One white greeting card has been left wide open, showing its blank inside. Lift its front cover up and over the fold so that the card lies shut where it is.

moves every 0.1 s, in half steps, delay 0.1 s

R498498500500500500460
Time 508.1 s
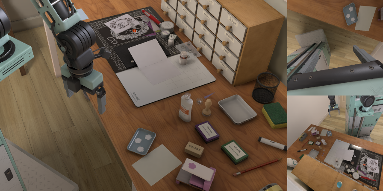C546 R458694431500600500583500445110e408574464

R502500514498502498460
R509502534496502496460
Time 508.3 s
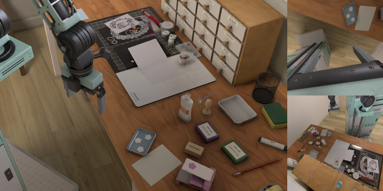C546 R458694431500600500583500444110e408574465

R516504564492504492500
R522506585490508490500
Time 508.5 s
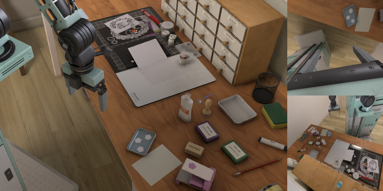C546 R460694437502600497582497443082e408573467

R527510601488510488460
R531514607488510486460
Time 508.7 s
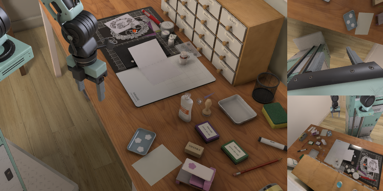C546 R462695446506600493580491441042e407572472

R531514609488510486484
R531514611488510486500
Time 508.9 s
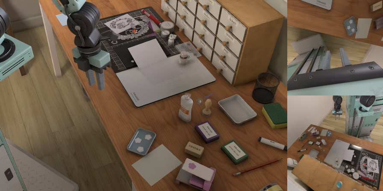C546 R465697457510599488578485439026e408572478

R531516611486510486500
R531518609486510486500
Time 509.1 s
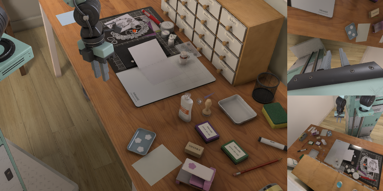C546 R468699468514598483575479437026e410573485

R531520611488510486500
R531522611488510486500
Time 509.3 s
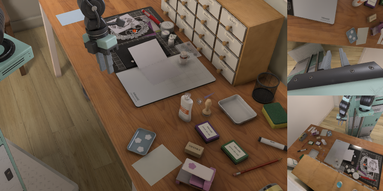C546 R472701481518596477571471436026e412574494

R529524607488510486500
R529524607488510486500
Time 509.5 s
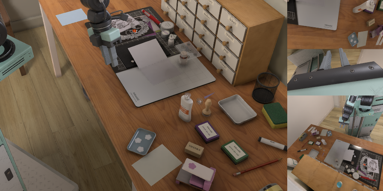C546 R475703489521594473568466435026e415577504

R529524607488510486500
R531526609486510486500
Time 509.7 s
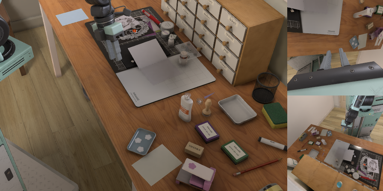C546 R478706499524592469564461434026e416581515

R529528607486510488500
R529530607488510488500
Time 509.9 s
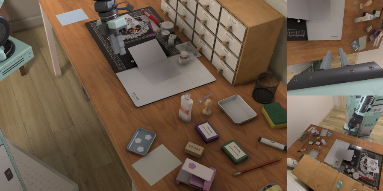C546 R481709510527589463561455435026e416586526

R529530605488510486500
R529532605488508486500
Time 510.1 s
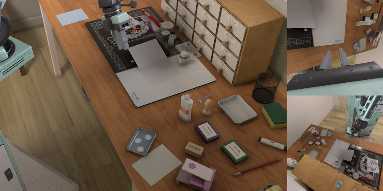C546 R484713523530585457555448435026e416593536

R527534603488508486500
R529534603488510488500
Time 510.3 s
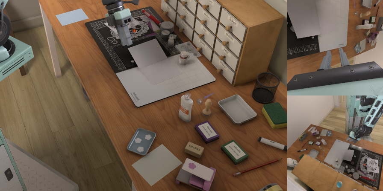C546 R487716533532582453551443435026e416600544

R527536603488510488500
R529536603488508488500
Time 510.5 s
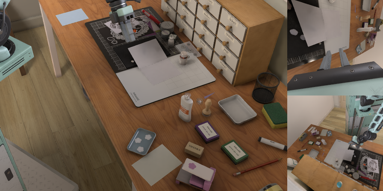C546 R489719541533580449547440436026e416608552

R525536597488508486500e510592556
R525536593488508488500e511596550
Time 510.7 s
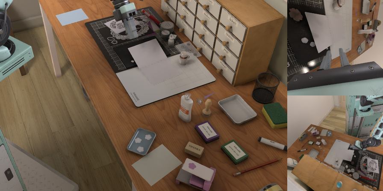C546 R492722551535576445543435437026e417617558

R520532579492506490500e511586540
R518524564494504492500e509572530
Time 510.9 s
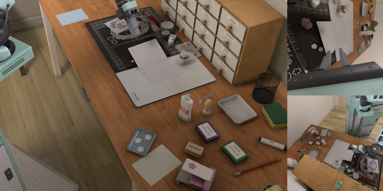C546 R494726560536573441539431439026e418627562

R511514538496502494500
hold
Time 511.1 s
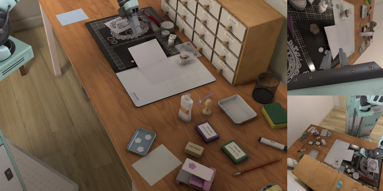C546 R495728564536571439537429440026e419632564

hold
hold
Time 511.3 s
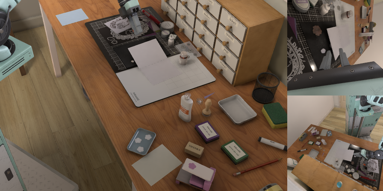C546 R495728565537571439537429440026e419632564

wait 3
R498496498
R498494498
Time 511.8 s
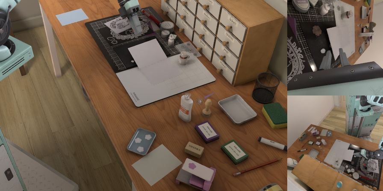C546 R495728565537571440537429440026e419632564

hold
hold
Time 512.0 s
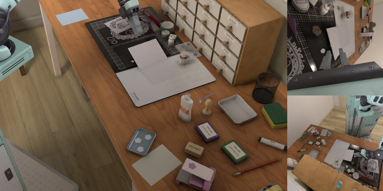C546 R495728565537571440537429440026e419632564

hold
R504516494500502500497
R510534486500504500500
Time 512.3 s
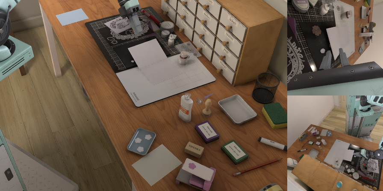C546 R496728564537571439537429440026e419632564

R513548480
R513546480
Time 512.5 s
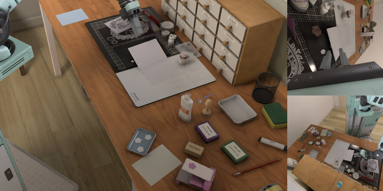C546 R497733562536571439536429439026e421636564

R511540480
R511530478500500498497
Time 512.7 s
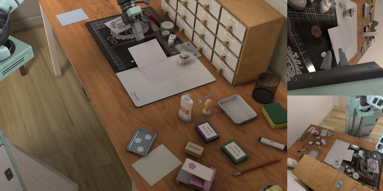C546 R498737561536571439536429439023e423640564

R511516480
R509504482500500500497
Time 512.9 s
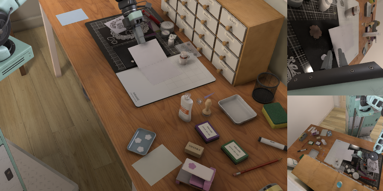C546 R500740559536570439535429439020e424641564

R506494488
R500490494502500500497
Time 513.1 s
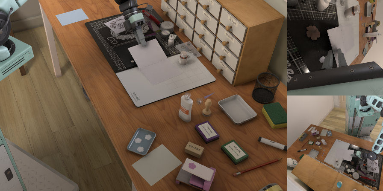C546 R501740557536570439536429439017e424641563

R500482494
R504472490500500500497
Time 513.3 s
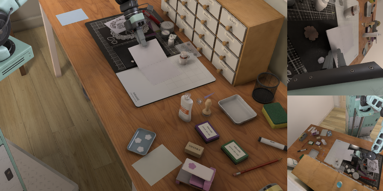C546 R501739557536571439536429439014e424639563

R508466486
R507466482500500500497
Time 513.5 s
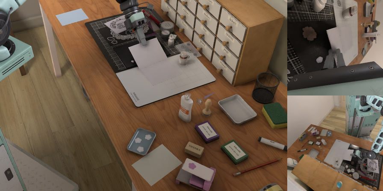C546 R501737556536571439536429439011e424637562

R506472484
R504482488500500500497
